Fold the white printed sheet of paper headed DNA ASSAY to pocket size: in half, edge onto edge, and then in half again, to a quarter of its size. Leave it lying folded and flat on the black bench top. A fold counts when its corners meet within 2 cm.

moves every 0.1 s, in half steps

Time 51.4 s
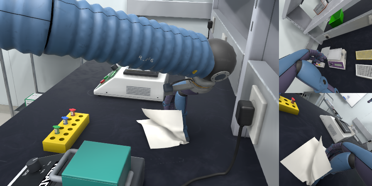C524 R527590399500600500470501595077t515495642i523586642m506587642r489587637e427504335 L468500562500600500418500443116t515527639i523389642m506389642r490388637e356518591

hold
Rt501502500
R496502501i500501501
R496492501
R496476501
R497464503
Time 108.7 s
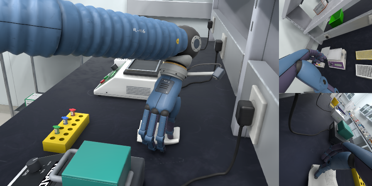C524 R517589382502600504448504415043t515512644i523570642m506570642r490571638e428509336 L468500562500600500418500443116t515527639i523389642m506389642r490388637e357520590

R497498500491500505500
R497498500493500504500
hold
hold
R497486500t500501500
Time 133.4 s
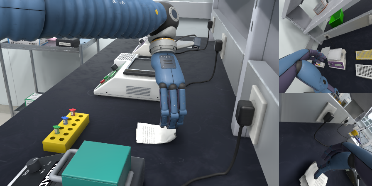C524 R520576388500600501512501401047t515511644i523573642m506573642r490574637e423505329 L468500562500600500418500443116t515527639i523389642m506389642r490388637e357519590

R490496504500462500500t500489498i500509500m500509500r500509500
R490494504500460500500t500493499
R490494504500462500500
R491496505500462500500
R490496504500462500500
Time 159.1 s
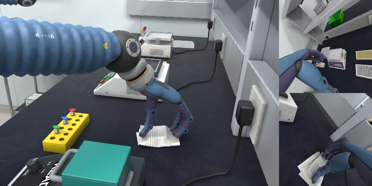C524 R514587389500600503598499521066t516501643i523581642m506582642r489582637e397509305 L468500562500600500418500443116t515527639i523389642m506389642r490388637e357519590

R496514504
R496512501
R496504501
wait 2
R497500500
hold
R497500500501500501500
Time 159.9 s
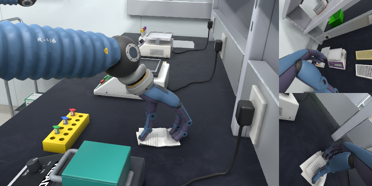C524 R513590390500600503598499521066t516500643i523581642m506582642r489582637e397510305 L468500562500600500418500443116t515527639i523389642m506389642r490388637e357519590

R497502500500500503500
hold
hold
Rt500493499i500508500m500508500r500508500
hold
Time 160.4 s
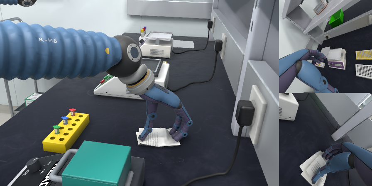C524 R513590390499600503598500521068t516499643i523582642m506582642r489584637e398510305 L468500562500600500418500443116t515527639i523389642m506389642r490388637e357519590

hold
hold
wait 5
R497488500
R497476500
R499462501
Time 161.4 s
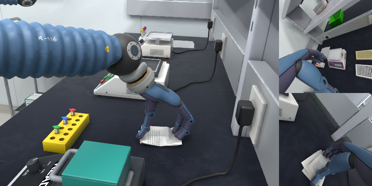C524 R513588390499600503598501521080t516494642i523588642m506589642r489590637e397509305 L469500562500600500418500443116t515527639i523389642m506389642r490388637e357519590

R497456500500498500500
R497456500500492500500
R499464501499484499500
R503474500499476499500
R504482499499472499500
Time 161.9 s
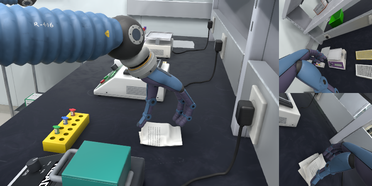C524 R514580390499600502596500529081t516494642i523589642m506589642r489590637e396509304 L468500562500600500418500443116t515527639i523389642m506389642r490388637e357519590

R504486499499468499500
R501490499499464499500
R503490497499464499500
R504490499499464499500
R504490499499464501500
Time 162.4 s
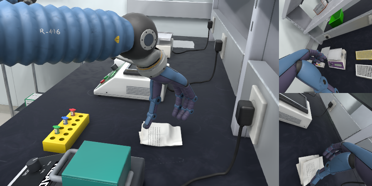C524 R516578389499600501580500560081t516494642i523589642m506589642r489590637e397509305 L468500562500600500418500443116t515527639i523389642m506389642r490388637e357519590

R503490500499464501500
R503492500499464499500
R503494497499464499500
R503494497499464499500
R504494499500464500500
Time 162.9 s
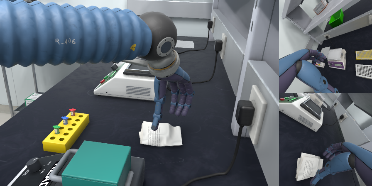C524 R517577388500600499558501581081t516494642i523589642m506589642r489590637e401509308 L468500562500600500418500443116t515527639i523389642m506389642r490388637e357520590

R504496499500466500500
R504498499500466500500
R504498502500464500500
R504496502500464500500
R504496499500464500500
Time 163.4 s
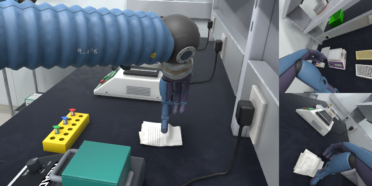C524 R519577388500600499525501597081t516494642i523589642m506589642r489590637e407510312 L468500562500600500418500443116t515527639i523389642m506389642r490388637e357520590

R504498499500464500500e537500531
R504498499499464501500
R504494502499466499500
R500498500500480500500
hold
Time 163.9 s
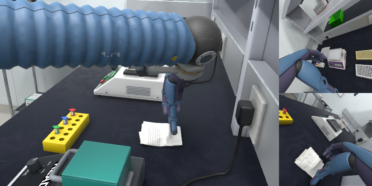C524 R521578388500600500496500600081t516494642i523589642m506589642r489590637e413510318 L468500562500600500418500443116t515527639i523389642m506389642r490388637e357519590

hold
hold
Rt501507501i500497500m500497500r500497500
Rt502520502
R499496501t502518502i500498500
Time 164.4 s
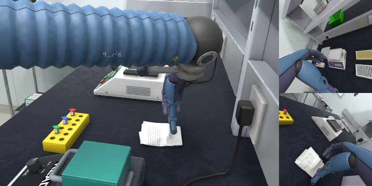C524 R521578388500600500496500600070t517501643i523586642m506587642r489588637e413510318 L468500562500600500418500443116t515527639i523389642m506389642r490388637e357519590

hold
hold
hold
hold
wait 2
R506508497497502500500
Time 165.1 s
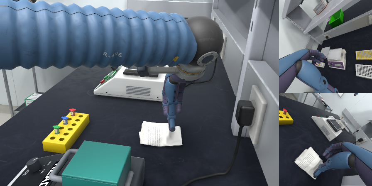C524 R521578388500600499496501600058t518513644i523586642m506587642r489587637e413510318 L468500562500600500418500443116t515527639i523389642m506389642r490388637e357519590

R514522495497504503500
R514528495497504503500
R511526498497504503500
R504522502
R501520504
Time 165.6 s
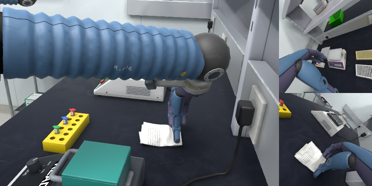C524 R524585387497600497499503600058t518513644i523586642m506587642r489587637e416512322 L469500562500600500418500443116t515527639i523389642m506389642r490388637e357519590

R498516504e512502513
R497514506
R497510503
R497508503
R497504503
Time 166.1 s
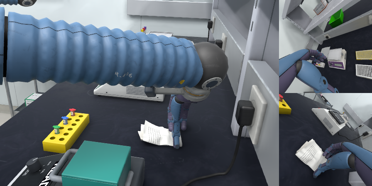C524 R525590388498600497499503600058t518513644i523586642m506586642r489587637e417512323 L468500562500600500418500443116t515527639i523389642m506389642r490388637e357519590

hold
Rm500500501
hold
Ri500491500m500491501r500492500
Ri501488500m500489501r500488500
Ri501488500r500488500
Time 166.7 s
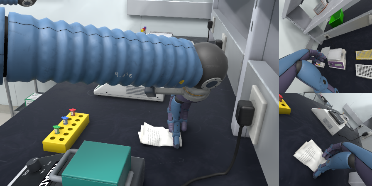C524 R525590388498600498499502600052t518512644i524578642m506579643r490578637e417512323 L468500562500600500418500443116t515527639i523389642m506389642r490388637e357519590

Ri500488500r500488500
hold
Rr500496500
Rm500497500
Rm500495500
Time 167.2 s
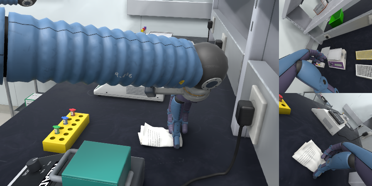C524 R525589388498600498499502600048t518511644i524572643m506575643r490568637e417512323 L468500562500600500418500443116t515527639i523389642m506389642r490388637e357519590

Rm500494500
Rm500494500
Rm500494500
Rm500494500
hold
hold
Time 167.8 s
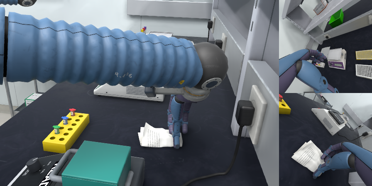C524 R525590388498600498499502600042t518511644i523569642m506568643r490568637e417512323 L468500562500600500418500443116t515527639i523389642m506389642r490388637e357519590

hold
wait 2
R496492498t496501500i500502500m500503499r500503500
R496484498t496497500i499506500m500507499r500506500
R497472500t496493499i499511500m500512499r500509500
R496462501t499490499i500511500m500512500r500510500
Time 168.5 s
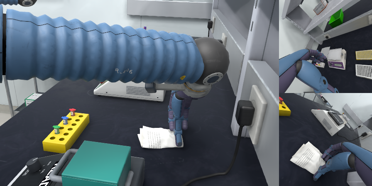C524 R525586388498600497499503600056t514507644i523577642m506578642r489576637e417512322 L469500562500600500418500443116t515527639i523389642m506389642r490388637e357519590

R491456502t500490498i500509500m500509500r500510500
R484454501t501494499
R477458499500500497500
R469466499
R458474498500500497500
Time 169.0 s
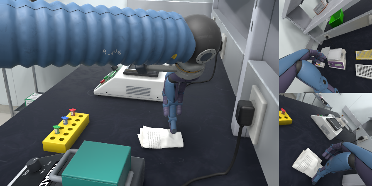C524 R519577388499600497499503600070t515499643i523584642m506584642r489584637e413510318 L468500562500600500418500443116t515527639i523389642m506389642r490388637e357519590

R449482498
R445488499501500499500
R449492501
R467494500
hold
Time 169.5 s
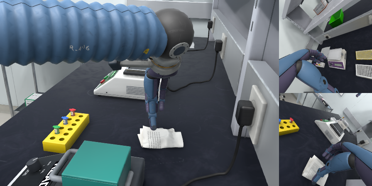C524 R509575387500600498499502600070t515499643i523584642m506584642r489584637e404509310 L468500562500600500418500443116t515527639i523389642m506389642r490388637e357519590

hold
hold
hold
hold
R497496500500514500500
R499496501500530500500
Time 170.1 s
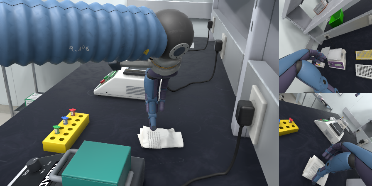C524 R509576387500600498503502600070t515499643i523584642m506584642r489584637e403509310 L468500562500600500418500443116t515527639i523389642m506389642r490388637e357519590

R499496501501536499500
R499496501500536497500
R497498500500536497500
R499498501501534499500
R499498501501534499500
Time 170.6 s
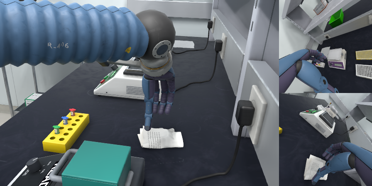C524 R509576387500600498533502594070t515499643i523584642m506584642r489584637e398509306 L468500562500600500418500443116t515527639i523389642m506389642r490388637e357519590

R499496501500534500500
R499496501500536500500
R499496501501536499500
R499498501501534499500e493506495
R499498501500534500500
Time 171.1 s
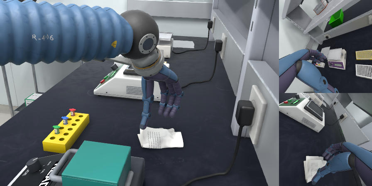C524 R510576388499600499564501577070t515499643i523584642m506584642r489584637e394508303 L468500562500600500418500443116t515527639i523389642m506389642r490388637e357520590

R499498501500536500500
R499494501500536497500
R497496500500534497500
R497496503500534500500
R499498501500536500500
